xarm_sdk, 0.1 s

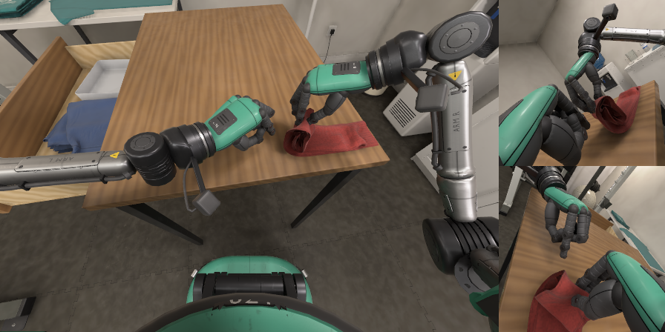R 460 -115 907, 6 22 -97, 28 93 22, 4, tips 14 33 125, 21 52 126, 2 53 127, -13 49 122, -27 49 109. L 424 -42 908, 41 -58 -70, -42 57 -71, 0, tips 21 -44 81, 17 -48 125, 6 -44 74, -10 -40 66, -22 -39 60. Base. Head 0 46. Camera 177 0 1184, 51 0 -86, 0 -100 0
right.set_servo_cartesian([459.9, -115.3, 907.5, 167.0, -0.1, 163.3])
right.set_gripper_position(35)
right.move_thumb(14.4, 33.5, 124.9)
right.move_index(21.3, 52.0, 126.2)
right.move_middle(2.2, 53.0, 126.7)
right.move_ring(-13.2, 49.1, 122.3)
right.move_little(-27.3, 48.8, 109.0)
left.set_servo_cartesian([424.0, -41.5, 908.3, -134.6, -0.6, -144.4])
left.set_gripper_position(0)
left.move_thumb(21.1, -44.2, 80.8)
left.move_index(17.5, -48.1, 124.7)
left.move_middle(6.1, -43.8, 74.4)
left.move_ring(-10.0, -39.9, 66.4)
left.move_little(-22.1, -38.7, 59.5)
base.move(0.0, 0.0, 0.0)
head.move(0.1, 45.9)

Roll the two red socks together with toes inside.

right.set_servo_cartesian([458.7, -121.1, 910.5, 157.3, -0.4, 166.6])
right.set_gripper_position(1)
right.move_thumb(21.2, 79.6, 100.0)
right.move_index(18.1, 24.2, 111.9)
right.move_middle(5.2, 37.5, 118.1)
right.move_ring(-12.5, 47.8, 121.9)
right.move_little(-27.3, 49.1, 108.7)
left.set_servo_cartesian([423.9, -41.6, 908.6, -134.6, -0.6, -144.4])
left.move_thumb(21.1, -44.1, 80.8)
left.move_index(17.5, -47.9, 124.7)
left.move_middle(6.2, -43.1, 74.7)
left.move_ring(-10.0, -40.2, 66.6)
left.move_little(-22.3, -38.4, 59.5)
base.move(0.0, -0.1, 0.0)
head.move(0.1, 45.8)
